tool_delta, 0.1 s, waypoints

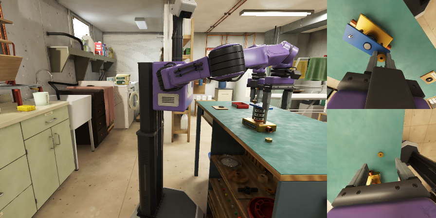R 464 141 675, 0 100 0, -99 0 -12, 76. L 522 159 933, 0 100 0, -52 0 85, 25. Base. Camera 307, 0 22 98, 100 0 0

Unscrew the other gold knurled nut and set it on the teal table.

R499500501 L502501496500500376475 B500500501
